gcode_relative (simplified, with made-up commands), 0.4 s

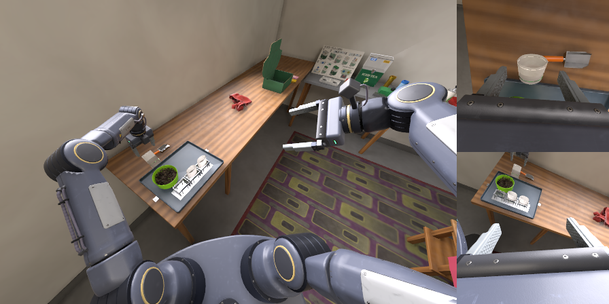R 348 -230 434, 53 61 -59, 84 -43 33, 110. L 654 340 113, 6 13 -99, 74 -67 -5, 85. Base. Camera 49 11 718, 64 -13 -76, -17 -98 2

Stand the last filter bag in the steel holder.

T2 G91 G1 X1.1 Y3.9 Z-30.7 A1.3 B0.2 C1.3 S82.1
